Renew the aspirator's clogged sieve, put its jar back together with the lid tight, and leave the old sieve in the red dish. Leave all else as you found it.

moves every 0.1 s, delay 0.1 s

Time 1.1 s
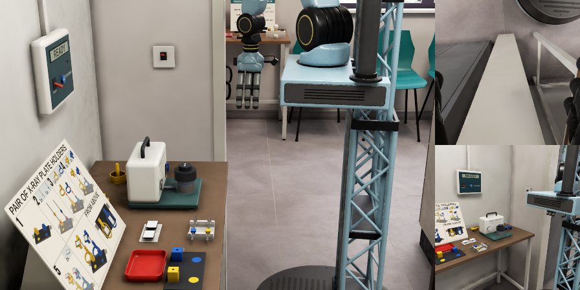C520 R530651789500600500482500402152t500408676i530590678m500590678r470590678e552470767

hold
B495500504
B483500515
B467499529
R502499499 B454498541
R501499499 B445498548
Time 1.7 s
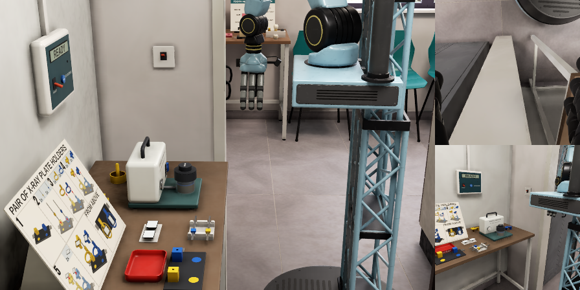C520 R535651782500600500489500401152t500408676i530590678m500590678r470590678e559470762

B443498549
R500500500 B447498546
B457498538
B472499525
B488500510
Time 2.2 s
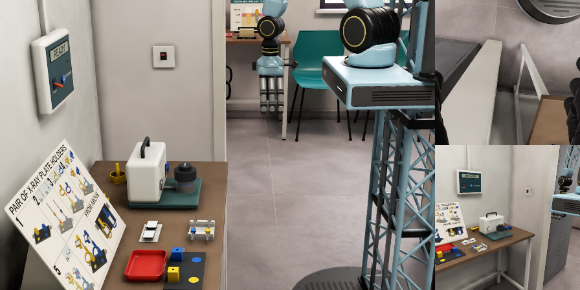C520 R547651770500600500503500400152t500408676i530590678m500590678r470590678e572470754

R499501501
hold
hold
R499499499500501500500
R491498495500507500500t500503500i500496500m500496500r500496500
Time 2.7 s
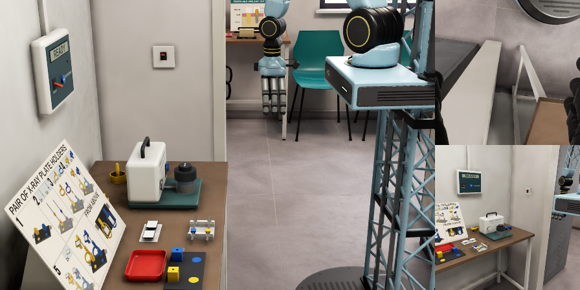C520 R548651769500600500503500400152t500408676i530590678m500590678r470590678e574470753

R482495490500515500500t500507500i500493500m500493500r500493500
R472491484500525500500t500510500i500490500m500490500r500490500
R464489479500532500500t500510499i500490499m500490499r500490499
R460488477500535500500t500509499i500490499m500490499r500490499
R461488476500535500500t500508500i500490500m500490500r500490500
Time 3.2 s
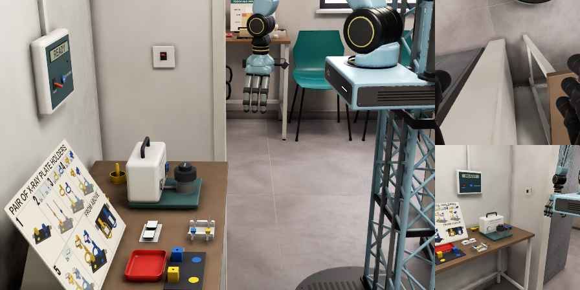C520 R533647761500600500459500409132t500420676i530576678m500576678r470576678e566468742

R464488476500534500500t500507500i500490500m500490500r500490500
R466489475500533500500t500507500i500489500m500489500r500489500
R467490475500533500500t500507500i500489500m500489500r500489500
R469489474500533500500t500508499i500489500m500489500r500489500
R470489474500533501500t500508499i500489500m500489500r500489500
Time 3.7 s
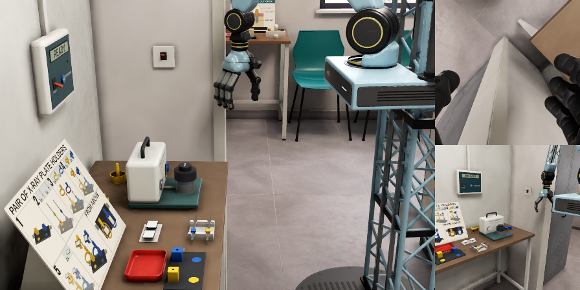C520 R515641748501600500414501450106t500430676i530560678m500560678r470560678e556467724

R471489473500533501500t500509500i500495500m500495500r500495500
R472489472500533500500t500509500i500495500m500495500r500495500
R473489471500533500500t500510500i500496500m500496500r500496500
R474489470500533500500t500506500i500499500m500499500r500499500
R475489469500533501500t500504500i500496500m500496500r500496500
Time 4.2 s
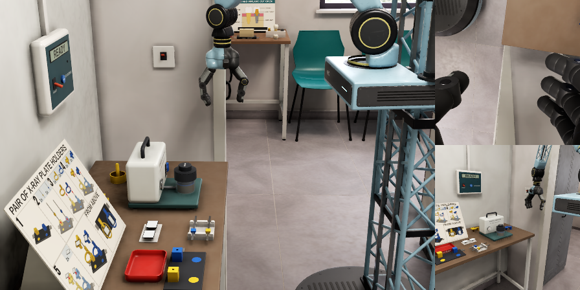C520 R501636735500600500400500502087t500441676i530552678m500552678r470552678e552466709

R476489468500534501500t500499500i500499500m500499500r500499500
R477489467500534500500t500502500
R479489465499535500500i500499500m500499500r500499500e498502462
R479489464500535500500t500512500i500494500m500494500r500494500
R481488463500535500500t500502500i500499500m500499500r500499500
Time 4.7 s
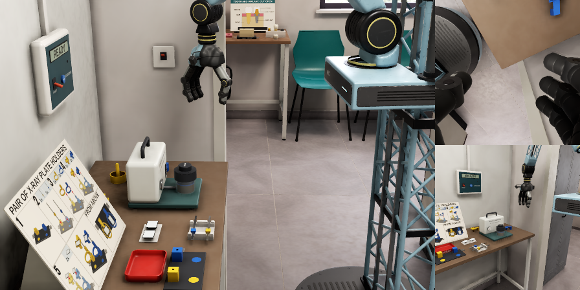C520 R489630718500600500420500560083t500444676i530550678m500550678r470550678e550467690

R481488462500535501500t500502500i500501500m500501500r500501500
R482489461500536501500
R483488458500537500500
R484488456500538500500
R486488455500538500500
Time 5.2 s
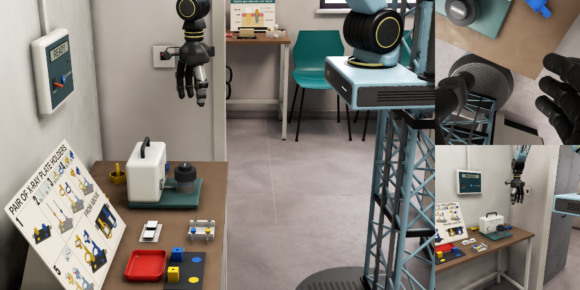C520 R479623697500600500473500596079t500448676i530550678m500550678r470550678e552469671

R487488454500538501500
R489487453500538501500
R490489453500538500500
R492497459500537500500
R493507469500536500500
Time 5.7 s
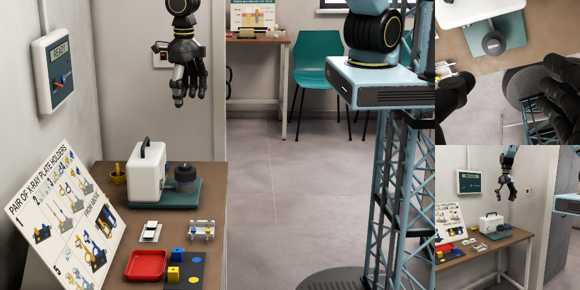C520 R473617673500600501541500591079t500448676i530550678m500550678r470550678e557472650

R497516483499528500500
R498519493499518501500
R500514500500509501500
R500506501500503500500
hold
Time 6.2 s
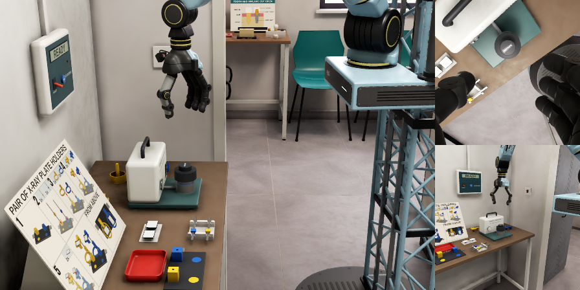C520 R472624667500600501571500570079t500448676i530550678m500550678r470550678e555479639

R500499501
hold
hold
R500501500
R500506500e501508497
R500514500e501515498
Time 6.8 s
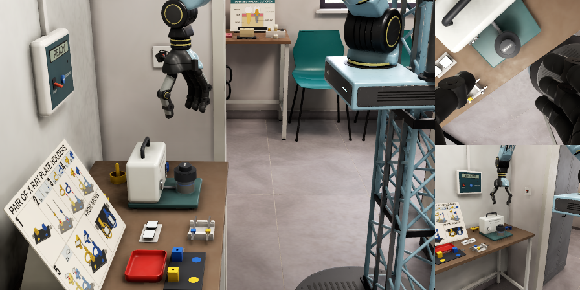C520 R472624667500600500571500571079t500448676i530550678m500550678r470550678e555479639

R500522500e500521499
R500526501e498524499
R500527501e498525499
R500526500e499524500
R500522500e500522500
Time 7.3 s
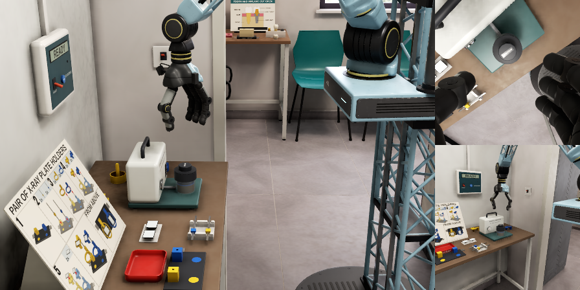C520 R472637667500600500571500571079t500448676i530550678m500550678r470550678e554493638

R500520501e501520500
R500520500e501520500
R500522500e500521500
R500521500e501521500
R500519500e502520500
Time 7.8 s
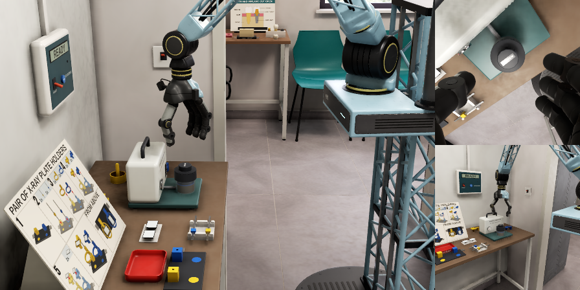C520 R472648667500600500571500571079t500448676i530550678m500550678r470550678e554504638

R501514500e505518501
R500507500e504510501
Re501503500
hold
hold
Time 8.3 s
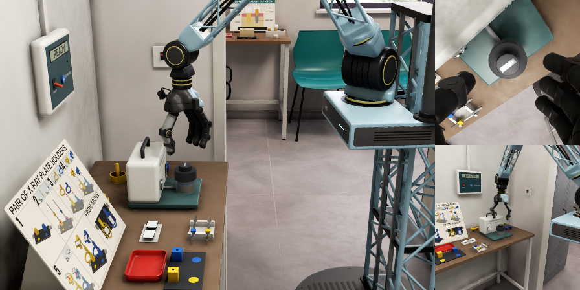C520 R472653667500600500571500571079t500448676i530550678m500550678r470550678e555508639

hold
R502512500
R503525499
R503536499
R502538499
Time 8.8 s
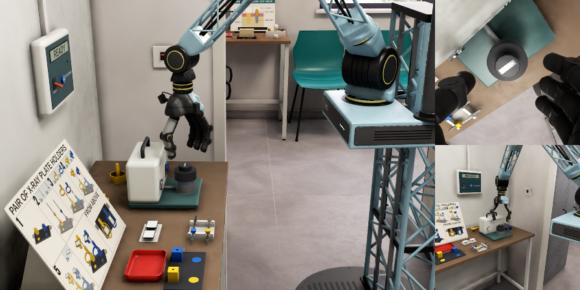C520 R472660666500600500571500571079t500448676i530550678m500550678r470550678e551512637

R502535501
R501528501t500502500i500498500m500498500r500498500
R500516500t500505500i500495500m500495500r500495500
R500507500t500509500i500491500m500491500r500491500
Rt500511500i500489500m500489500r500489500
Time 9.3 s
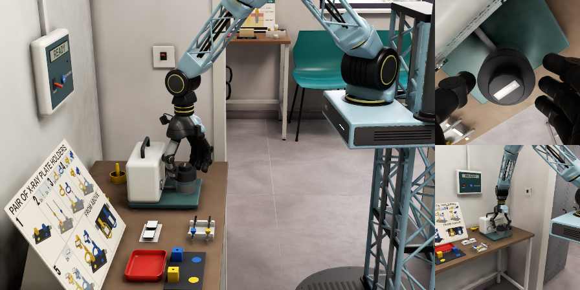C520 R473674667500600500571500571074t500450676i530547678m500547678r470547678e544518637

R500500499t500512500i500488500m500488500r500488500
R499500499t500502500i500501500m500499500r500501500
R499500499500498500500t500511498i500498499m500495499r500498499
R499500499500489500500t500520495i500495499m500489498r500495499
R500500499499478500500t500525493i500490498m500485497r500490498
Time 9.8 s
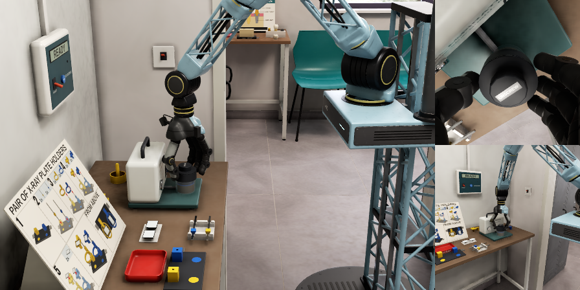C520 R472674666500600500569500572063t500457676i530539678m500544678r470539678e543518637

R501499499499465500500m500482497
R502499500500454500500t500526493i500487498m500477496r500491498
R502499500500448500500i500486498m500476496e496489525
R502499500499449500500t500519495i500490498m500481497r500495499
R501499499499458500500t500506499i500497500m500494500r500499500
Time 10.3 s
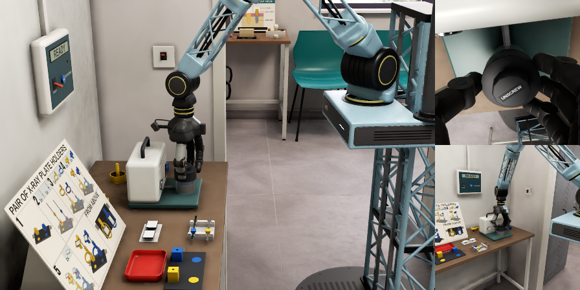C520 R473674666500600501513499599061t500460675i530537678m500545678r470531676e542514645

R501499499499469500500t500499500i500501500m500501500r500501500
R500499499499483500500t500499500r500502500
R499499500t500499500i500500499
R499495501t500499500i500500499m500499500r500501500
R499490501500503500500t500497500i500503500m500502500r500503500
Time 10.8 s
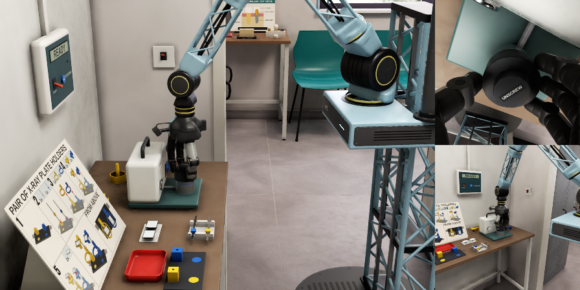C520 R473674666500600500466500594066t500458675i530539678m500548678r470534677e541511653

R500484501500512500500t500492500i500508500m500505500r500510500
R500482501500524500500t500499500i500500501m500500499r500501501
R500488501500538500500t500500501i500496500m500500499r500497501
R500495500500548500500t500500501i500492500m500500499r500496501
R500500500500551500500t500499500i500495500m500501500r500496500
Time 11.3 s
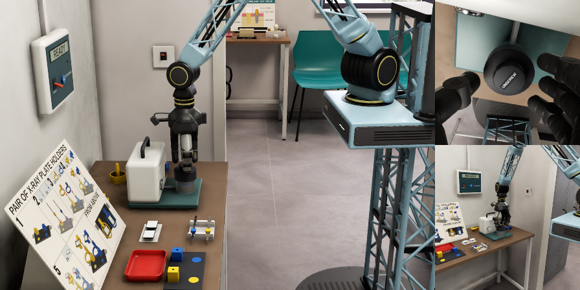C520 R473667666500600500498500600071t500455676i530541678m500549678r470538678e545509650

R500501500500551500500i500496500
R500500500500551500500t500505499i500499500m500498501e505514471
R500500500500550500500t500515497i500495499m500492500r500494499
R500501500500547500500t500503500i500498500m500497500r500498500
R500505501500540500500t500502501i500495501m500496500r500495501
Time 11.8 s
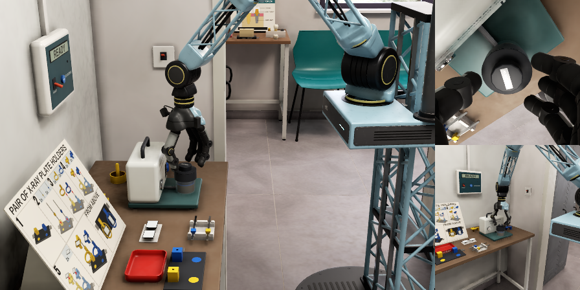C520 R473667666500600500578500562066t500458675i530535678m500548678r470533678e548515636

R499506500500530500500t500502501i500493501m500495500
R498505500500515500500t500507500i500490500m500491500r500496500
R498501500500501500500t500510500i500495500m500489500r500494500
R499500500500485500500t500512500i500499500m500488500r500494500
R499500498500472500500t500504500m500488500
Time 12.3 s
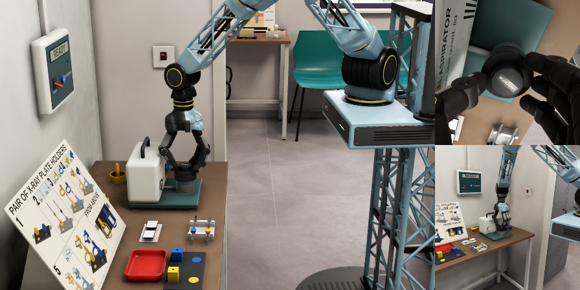C520 R472669666500600500597500526045t500467676i530528679m500536678r470526678e547519631

R499500498500460500500t500502499i500497499m500498499r500498499e497490516
R500500498500452500500t500512496i500491498m500493498r500494498
R500500498500448500500t500521492i500486496m500488496r500489496
R501500498499448500500t500525490i500483495m500485496r500487495
R501500497499448500500
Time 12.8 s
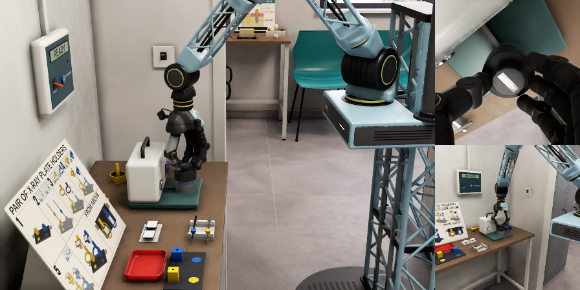C520 R473669666501600501559499581044t500470676i530529679m500537678r470525678e546515638

R502500497499447500500
R502500497499446500500
R502500498499446500500t500524491
R503500498499445499500
R503500498499445499500
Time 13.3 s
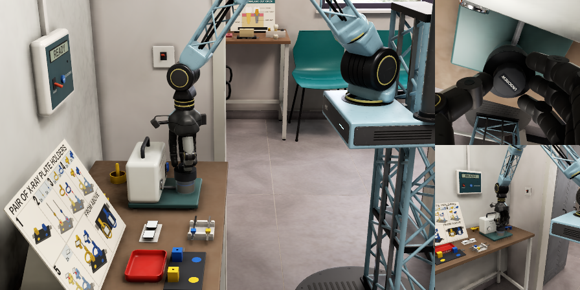C520 R473668667499600501460499592044t500471675i530530679m500537679r470525678e544508655

R503500498499444499500
R503500498499443499500
R503500498499443498500e495496527
R502500499500443498500
R503500499500443498500
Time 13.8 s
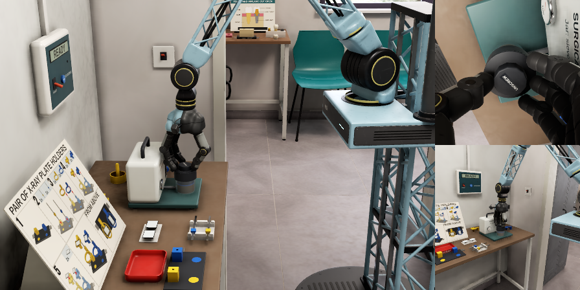C520 R473668667499600500403499526044t500471675i530531679m500538679r470526678e542505667

R503500499500443498500
R503500499500443498500
R503500499500443498500
R502500499501443498500
R503500499501443498500
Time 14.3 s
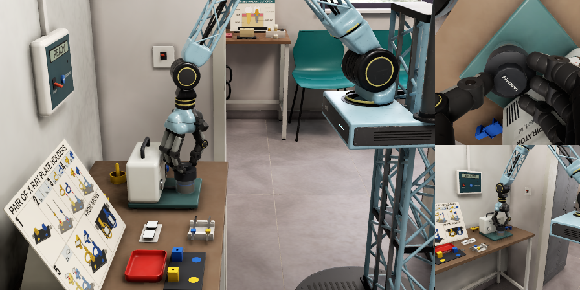C520 R473668668498600500427499432044t500471675i530531679m500538679r470526678e539504681

R503500499501443498500
R503500499501443498500
R503500500501444499500
R503500500501444499500
R502500500501444500500
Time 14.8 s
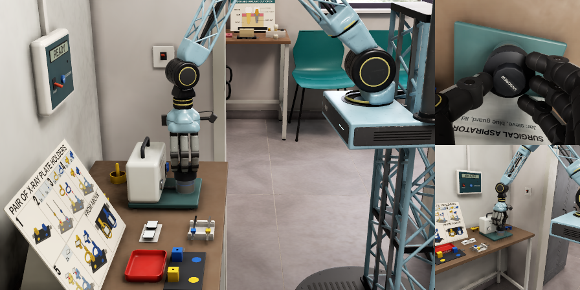C520 R472668667499600499528500404044t500470676i530530679m500537678r470525678e535507698

R502500500501444500500
R501500500501447500500i500483495r500487496e495506521
R501500501501456500500t500516494i500489496m500488497r500493497
R501500501501467500500t500503498i500498498m500493499r500502499
R500500501500482500500t500495500i500504499m500497500r500508500
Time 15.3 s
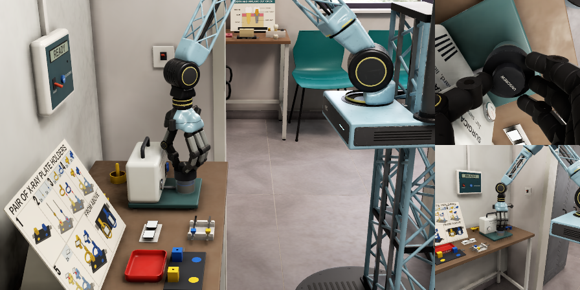C520 R472668666500600500592500461044t500470676i530529679m500537678r470525678e533510709

Rt500494500i500505499r500510500
Rt500494501i500505500m500496500r500508501
Rm500495500r500503501
R500499501500502501500i500501501m500495500
R501494500500513500500m500495499
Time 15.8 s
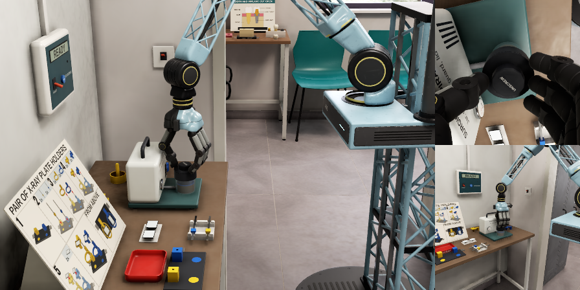C520 R472668667500600500595500470048t500465676i530534678m500536678r470534678e532510710

R502490499500526500500m500494499
R502487499500540500500t500501500i500499500
R502488499500549500500t500501500m500501500
R500492500500553500500
R500497500500554500500
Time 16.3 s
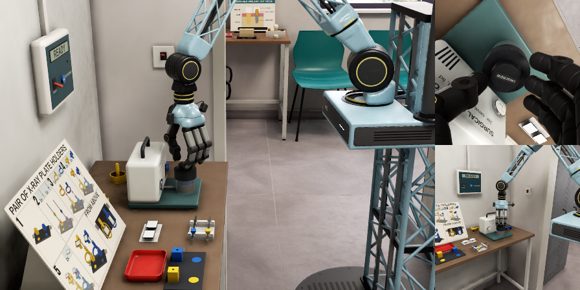C520 R473663667500600499567500426044t500464676i530534678m500531678r470534678e537505703

R500499501500554499500
R501500500500554499500
R500500500500554500500
R500500500500554500500
R500499500500554500500
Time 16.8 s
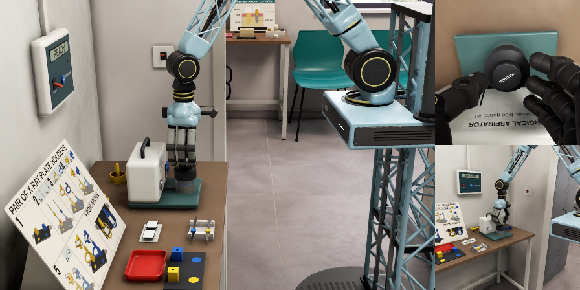C520 R473663667500600499476500403045t500464676i530534678m500533678r470533678e540502690

R500500500500554500500
R501500500500554500500
R501500500500554500500
R500500500500554500500
R500500500500553500500
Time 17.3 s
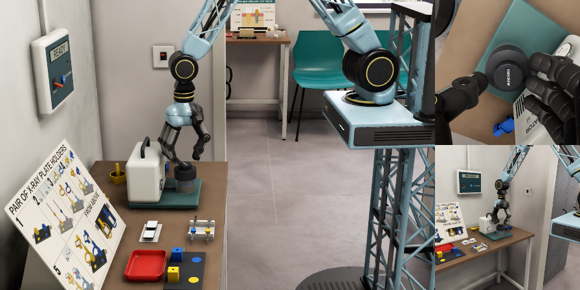C520 R473662667500600499403500476045t500464676i530534678m500533678r470533678e543502676

R500500499500553500500
R501500500500554500500
R500500500500554500500e505504470
R500500500500554500500
R500500500500554500500
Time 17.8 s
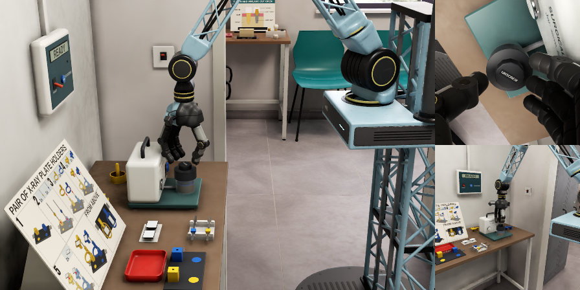C520 R473663667500600499420500560045t500464676i530534678m500533678r470533678e545503665

R501500500500554500500
R500500500500553500500
R500501500501552500500
R500506500500552500500
R500511500500552500500t500501500i500498500m500499500r500498500
